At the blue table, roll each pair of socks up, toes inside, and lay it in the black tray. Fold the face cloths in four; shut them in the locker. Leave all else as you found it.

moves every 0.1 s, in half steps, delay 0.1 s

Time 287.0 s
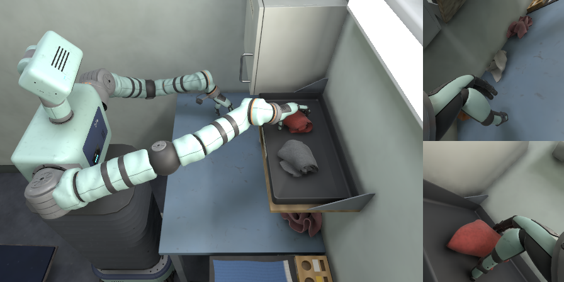C550 R563673415542589516584455532080t514489603i518587605m503587605e463649360 L508734483500600500403500522040t512487605i518435606m503435605e419714508

R496508498
Rt500482490
R496506496t500484491
R496504496500500498500t500488494
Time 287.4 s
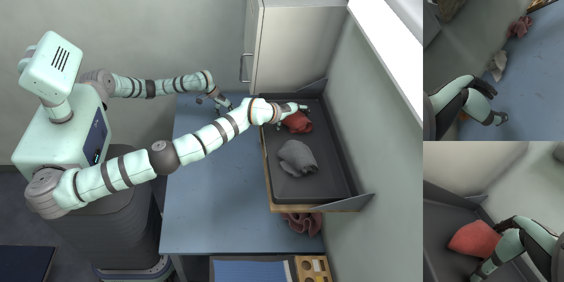C550 R563673415542590516584456532080t513482600i518587605m503587605e463649360 L508734483500600500403500522040t512487605i518435606m503435605e419714508

Rt499492496
R494502497t499497498
R496502496t499499499
R498500496t499500500
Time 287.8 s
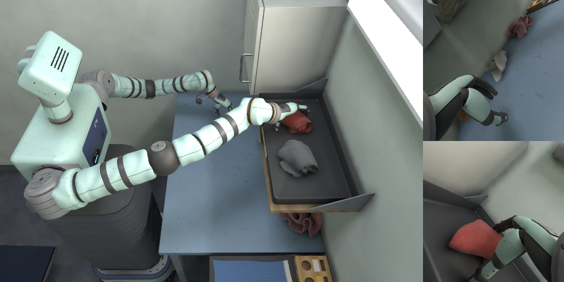C550 R563672415542590515584456532080t513479599i518587605m503587605e463649360 L508733483500600500403500522040t512487605i518435606m503435605e419714508

Rt499503501
R496498498t499505502
R494496497500500500500t499508503
Rt499509504
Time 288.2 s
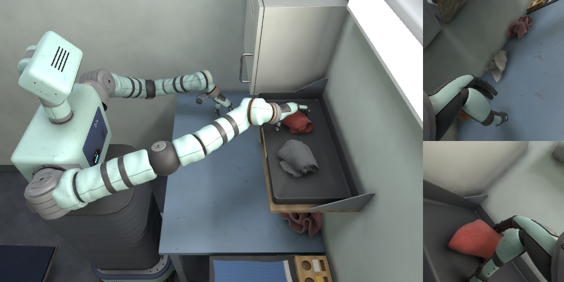C550 R563673415542590515584456532080t513481600i518587605m503587605e463649360 L508733483500600500403500522040t512487605i518435606m503435605e419714508

R494494495t499509503
R494494495t500506502
R494494495
R492494497
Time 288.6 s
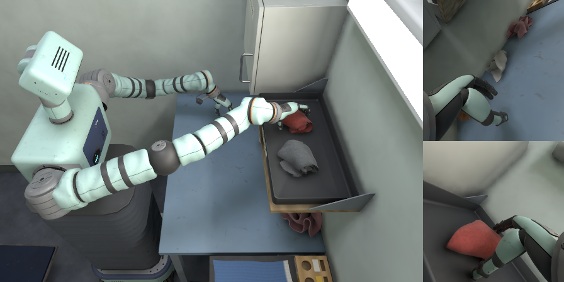C550 R563672415541590515584456532080t512491603i518587605m503587605e463649360 L508733483500600500403500522040t512487605i518435606m503435605e419714508

R492494497
R494494495
R494494495
hold
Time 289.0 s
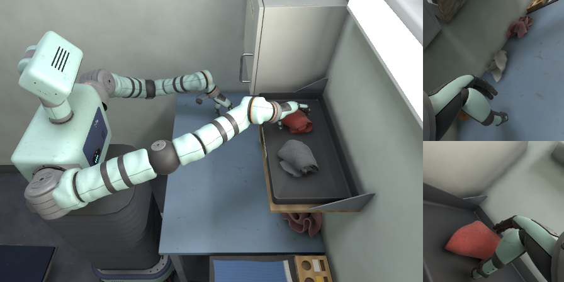C550 R563671415542590515584456532080t513492603i518587605m503587605e463648360 L508733483500600500403500522040t512487605i518435606m503435605e419714508

R492494495
R488484495
R484472494
R485464492502500496500
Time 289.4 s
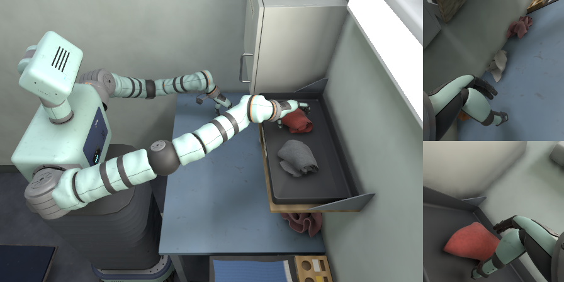C550 R562669415542590515584456532080t513492603i518587605m503587605e463647359 L508734483500600500403500522040t512487605i518435606m503435605e419714508

R483464492e498472478
R483464492
R485464492500500496500
R485466492
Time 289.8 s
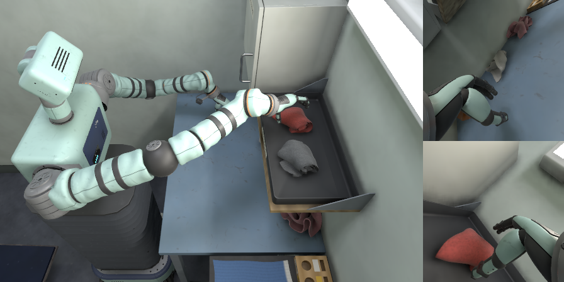C550 R560661414544589516583453531080t513492603i518587605m503587605e463641354 L508733483500600500403500522040t512487605i518435606m503435605e419714508

R485466490502498498500
R467472487
R442486480500500504500
R428492473497500506500
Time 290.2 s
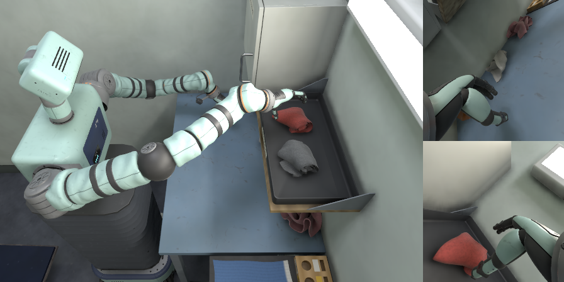C550 R555656412545588517582452532080t513492603i518587605m503587605e462635348 L508734483500600500403500523040t512487605i518435606m503435605e419714508

R426492473497500506500
R428492475497500508500e481464450
R432494475497500510500e478466456
R432492475497500508500e478470458
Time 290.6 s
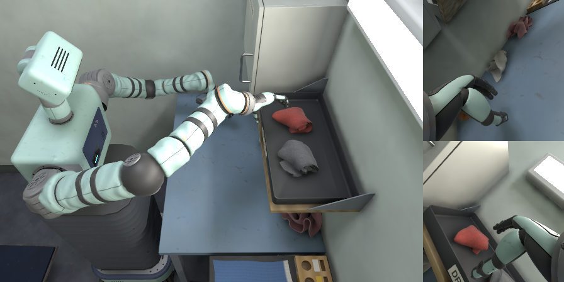C550 R539655407541590515584456532080t513492603i518588605m503587605e458626333 L508733483500600500403500522040t512487605i518435606m503435605e419714508

R430494475497500508500e478474460
R430494475497500508500e476476459
R432492475497500508500e475478463
R454494481e484486478
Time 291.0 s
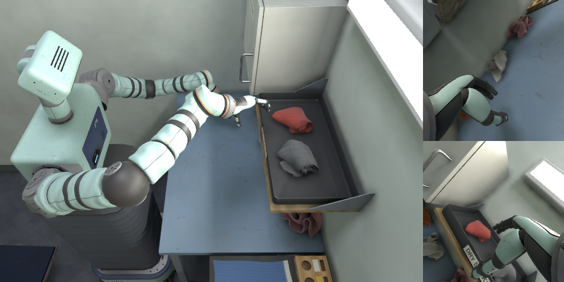C550 R525654402538592514586460533080t513492603i518588605m503587605e453619323 L508733483500600500403500522040t512487605i518435606m503435605e419714508

R481496492
hold
hold
R480518502500498504500t500504501i500498500m500498500 L504490496500504496500t500497500i500502500m500502500
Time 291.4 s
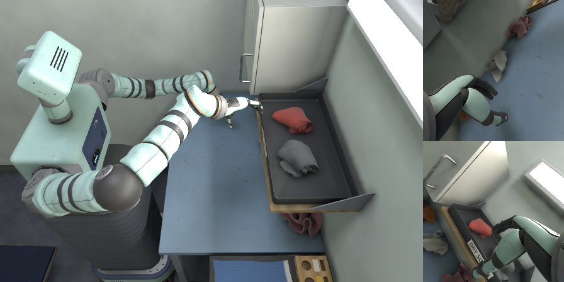C550 R521653400536592513586462533080t513492603i518588605m503587605e450617320 L508734483500600500403500522040t512487605i518435606m503435605e419714508

R458536502500496504500t500511501i500493500m500492500 L509482495499510494500t501496500i500503500m500501500
R452542501498494502500t500515501i500489500m500488500 L511480495497512494500t501484497i500510498m500505499
R451542503498494502500m500488500 L510482497499510492500t500497500i500503500m500504500
R453542503500496504500t500505500i500492499m500495500 L513482495499510492500t501488497i500508498m500505499
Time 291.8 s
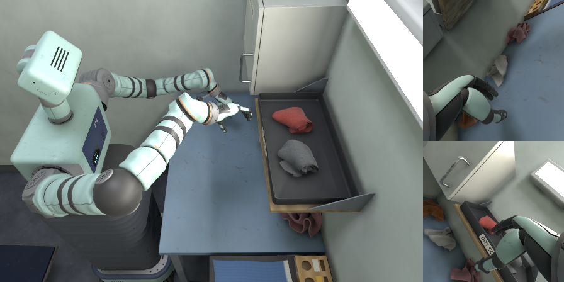C550 R513661401534593513586464536062t513503605i518578606m504578605e450618318 L511731482504600498404505529027t513478604i518441605m503437605e420713508

R457544504500496504500t500502500i500495500m500495500 L515482495499510492500t500505501i500498501m500501500
R469560505497494506500t500507500i500495500m500498500 L514486497497510494500
R485574507495492508500t500501500i500499500m500498500e522532504 L516490498497512494500
R491582507497490508500m500499500e525538510 L518490496499512494500
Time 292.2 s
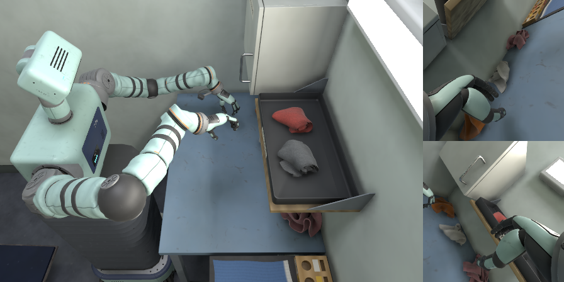C550 R505674403530594513586467540051t513508605i518571605m504573605e452621317 L514728482509599496408510537027t513480604i518441605m503440605e422712507

R493582507497490506500 L518488496497512494500
R491582505497490506500 L516488498497512494500
R491582505497492506500 L516490498497510494500
R491582507497492506500 L516490498499510494500
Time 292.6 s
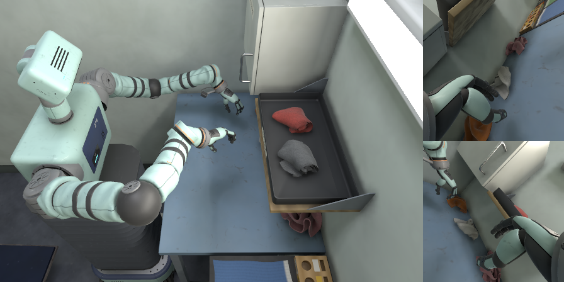C550 R504693405524596513584473547052t513507605i518572605m504572605e457631319 L519727481513599493412515545029t513482604i518440606m503439605e425711506

R491582507497490508500 L516490498499512494500
R491582507497490508500e519552516 L516490498497512494500
R491574505497492506500e515546513 L516490498497510494500
R494544501 L508492497498506496500
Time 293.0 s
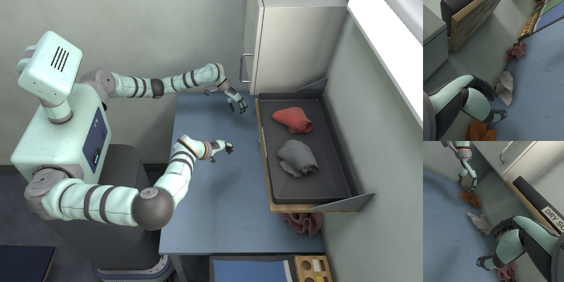C550 R502712407518598512582478553052t513507605i518572605m504572605e462643321 L523725481517598489417520552029t513482604i518440606m503439605e429710504

R496512500500498500500
hold
hold
hold
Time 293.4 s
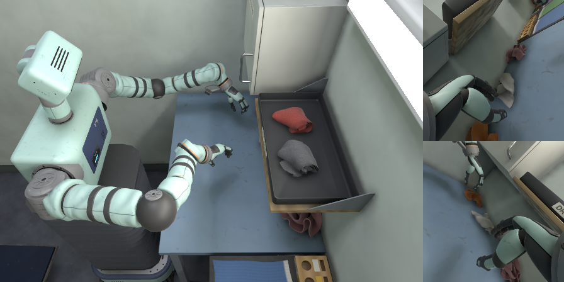C550 R502716407517598512581479555052t513507605i518572605m504572605e463647322 L524725481518598488418521553029t513482604i518440606m503439605e430710504

hold
L500498498
R498496498
L498496496
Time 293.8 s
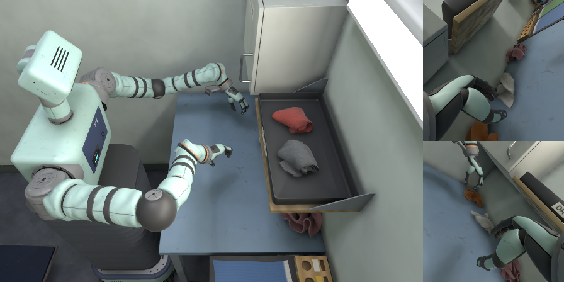C550 R502716407517598512581479555052t513507605i518572605m504572605e463647322 L525725481518598488418521553029t513482604i518440606m503439605e430710504

R498496498
hold
hold
B503500500
B512500500
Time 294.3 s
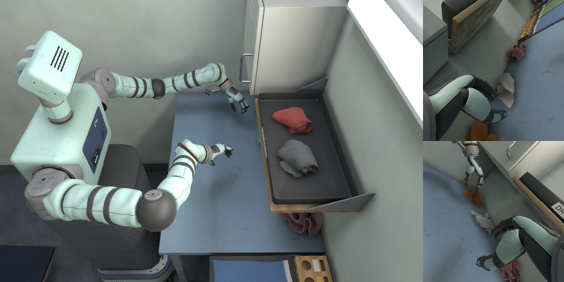C550 R502716407517598512581479555052t513507605i518572605m504572605e463647322 L525725480518598488418521553029t513482604i518440606m503439605e430710503

B519500500
B516500499
L504500498
hold
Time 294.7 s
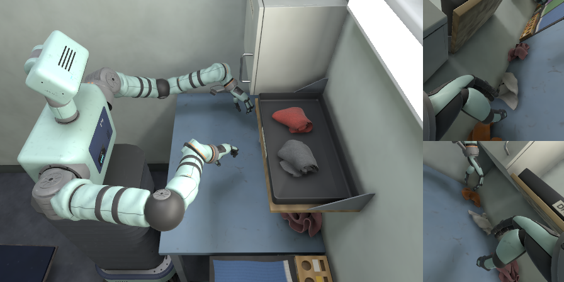C550 R509716407517598512581480555052t513507605i518572605m504572605e469647322 L532726480517598488418521553029t513482604i518440606m503439605e436710503

hold
hold
hold
hold
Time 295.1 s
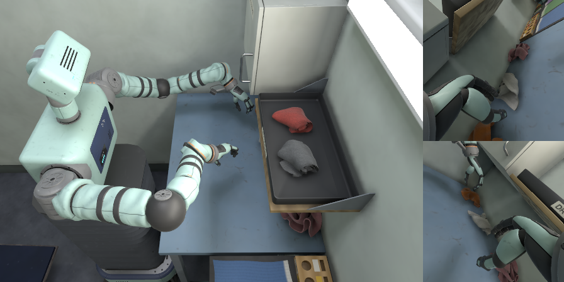C550 R507715407518598512581479555052t513507605i518572605m504572605e469647322 L530724480518598488418522553029t513482604i518440606m503439605e436710504

hold
hold
hold
hold
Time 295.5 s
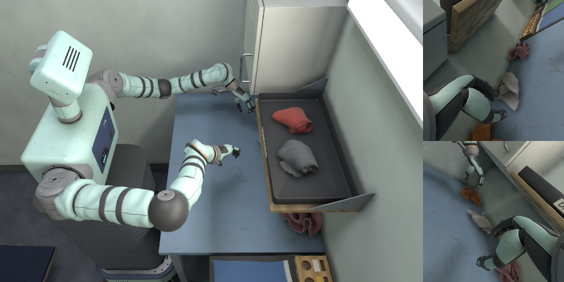C550 R509716407517598512581479554052t513507605i518572605m504572605e470647322 L532725480518598488418521553029t513482604i518440606m503439605e436710503

R496506498e505538488 L498506498e503498510
R500526498e508588475 L500524496e501502526
R504542496500500502500e511618473 L502540498500500502500e499512532
R502548498e508626477 L502548500e499518532
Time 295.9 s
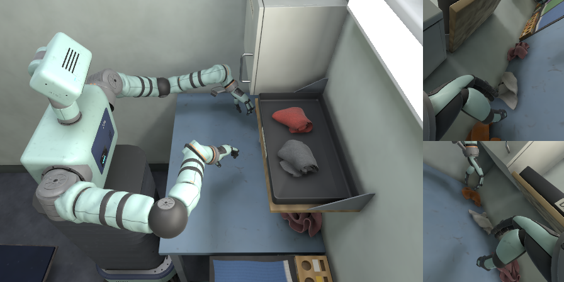C550 R508719407517598512581479555052t513507605i518572605m504572605e470656319 L531728480518598488418521553029t513482604i518440606m503439605e436710506

R498548498e506622482 L498546498e499520530
R496540498e505612486 L494538497e499518528
R494524499e505598490 L494522499e503512528
Re502576496 L496504500500500498500e504498524
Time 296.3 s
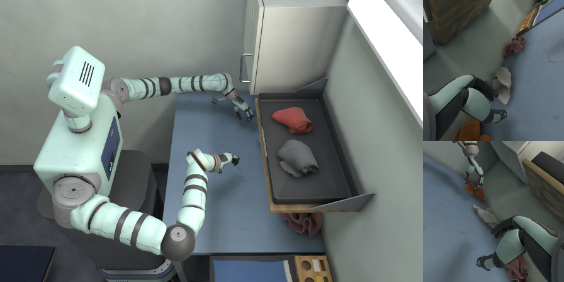C550 R509730407516598511581480555052t513507605i518572605m504572605e472682315 L531739480517598488418521553029t513482604i518440606m503439605e435714513

R496496498500500498500 L496494498e503492512
Le504494502
L496496498
hold
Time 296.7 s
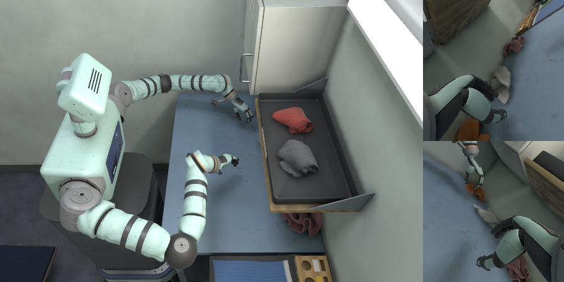C550 R508731407517598511581480555052t513507605i518572605m504572605e472691314 L531740480518598489418521553029t513482604i518440606m503439605e435713517

L500498498
L519508494502508502500
L539522488504516504500
L548528484504518504500
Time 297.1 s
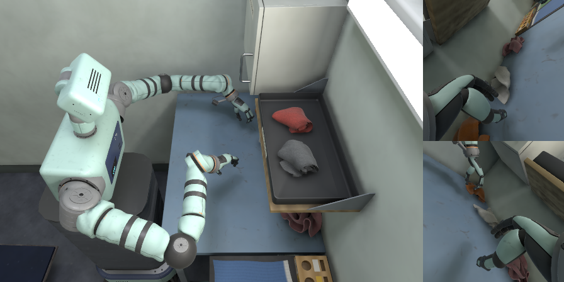C550 R508731407517598511581480555052t513507605i518572605m504572605e472692314 L533741480517598489419520555029t513482604i518440606m503439605e437713516

L550528485506518505500
L550528485506518505500
L550526485506520505500
L550526485508520505500
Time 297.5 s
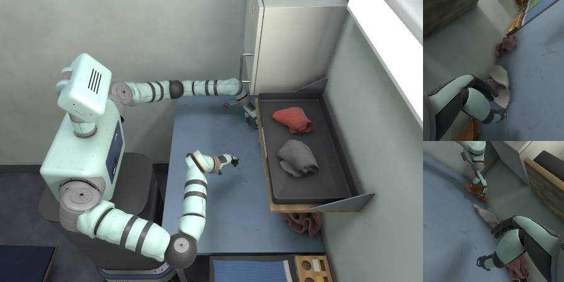C550 R508731407517598511581480555052t513507605i518572605m504572605e472692314 L544748477511599489427516567029t513482604i518440606m503439605e451713505

L550528485506518505500
L532528485504512502500
R498498498 L509526487
L501526494
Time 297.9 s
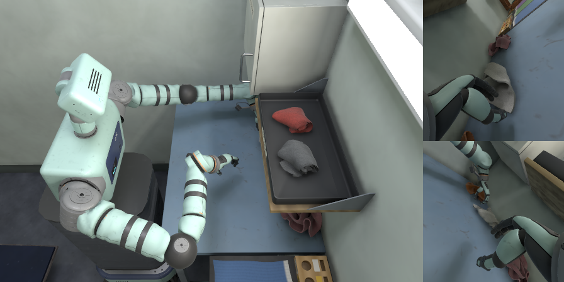C550 R508731407517598511581480555052t513507605i518572605m504572605e472692315 L554755474506599490436511576029t513482604i518440606m503439605e467706488

L498526498
L496518496e519478466
L494508495e515482473
L492504497e507490485
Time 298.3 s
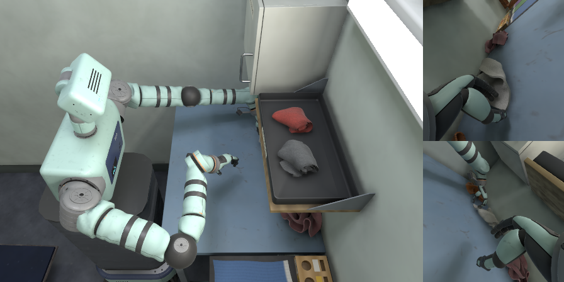C550 R508731407517598511581480555052t513507605i518572605m504572605e472692314 L555761473506599491437511577029t513482604i518440606m503439605e470703481

L491504493
L492500497
L492498497
hold
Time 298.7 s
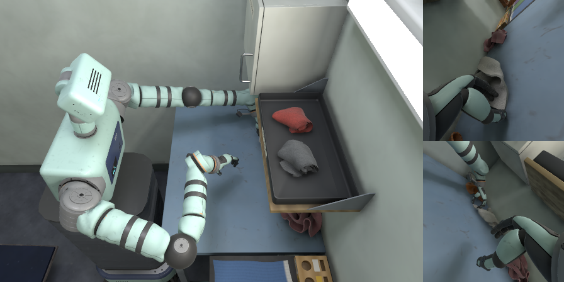C550 R508731407517598512581480555052t513507605i518572605m504572605e472692314 L555763473506599492437511577029t513482604i518440606m503439605e471702479

L492494497
Lt500498500i500503500m500501501
Lt500495500i500506500m500504501
L492496499
L492496499502500500500t500495500i500506500m500506500
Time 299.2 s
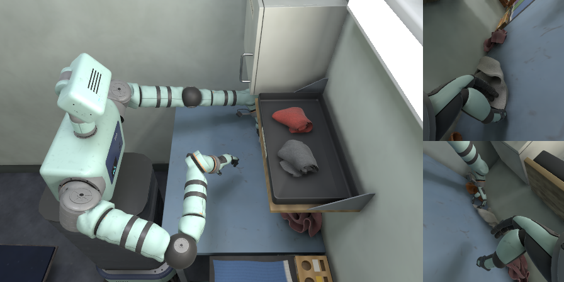C550 R508731407517598512581480555052t513507605i518572605m504572605e472692314 L555763473506599492436511576026t513480604i518442606m503440606e471701479

L492494499t500496500i500506500m500506500
Lt500496500i500506500m500506500
L492496499t500496500i500507499m500506499
L492496501t499496500i500507499m500506499
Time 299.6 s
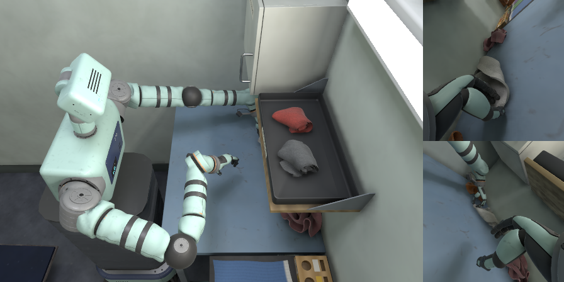C550 R508731407517598512581480555052t513507605i518572605m504572605e472692314 L555763474506600492436510577014t513475604i518449606m503447606e472701479

Lt499496500i500506500m500506500
L490496499t500495500i500505500m500505500
L490496499502500500500t500495500i500506499m500505500
Lt500494500i500507498m500506500
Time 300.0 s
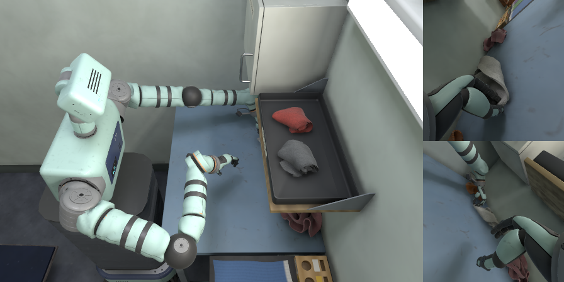C550 R508731407517598512581480555052t513507605i518572605m504572605e472692314 L554763474506600492436510577005t513472605i518455606m503454606e471701479

L490498499t500492499m500506499
Lt500497499i499502499m500507499
Lt501484495i498509497m501506497
L492498499500500502500t503470487i497518491m501510494
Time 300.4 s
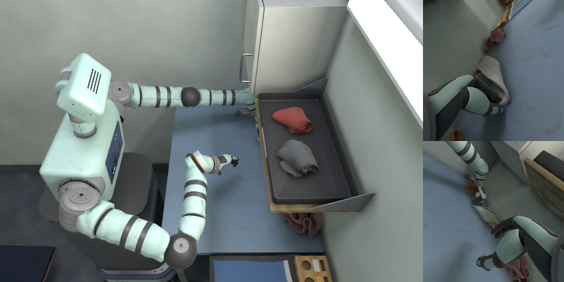C550 R508731407517598512581480555052t513507605i518572605m504572605e472692314 L554763474506600493436509577003t513471606i518456606m503457607e470704482

Lt505459477i497526485m501513491
Li497526485
Lt505460476m502513492
hold
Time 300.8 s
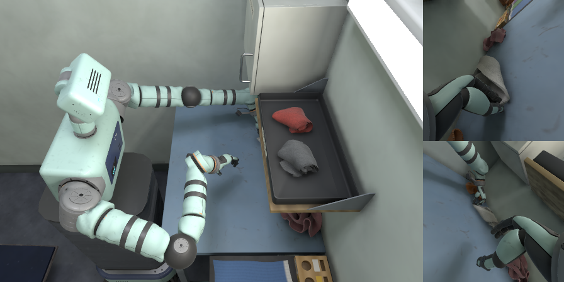C550 R508731407517598512581480555052t513507605i518572605m504572605e472692314 L554763475505600493436509577000t513470606i518457606m504458606e471702480

hold
hold
L490484503496496496500
L485472509493494493500
L481466512491494491500
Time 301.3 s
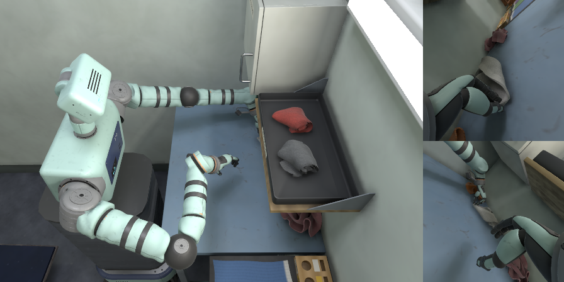C550 R509731406517598512581480555052t513507605i518572605m504572605e472692314 L553761475507599492435511575000t513470605i518457606m503458606e468706484

L481464510491494491500
L478468502491492491500e464518545
L473474493491490493500
L469478489491490493500
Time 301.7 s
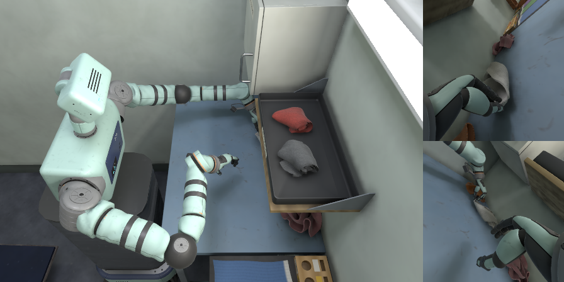C550 R508731407517598512581480555052t513507605i518572605m504572605e472692314 L550755477514598486432520570000t513470605i518456606m503458606e458713496

L469478489491490491500
L471478489491490491500
L471478489493492491500
L471478489493492491500
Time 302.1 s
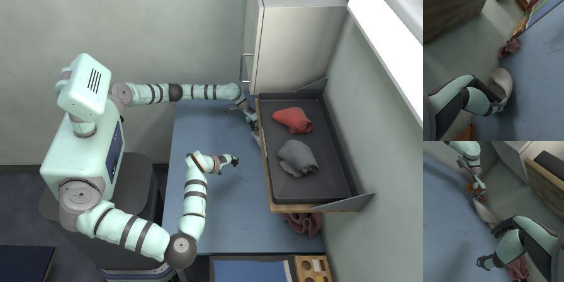C550 R508731407517598512581480555052t513507605i518572605m504572605e472692314 L544750475521596482428528563000t513470605i518456606m503458606e448717505

L473480489491492493500
L483486492494494495500
hold
hold
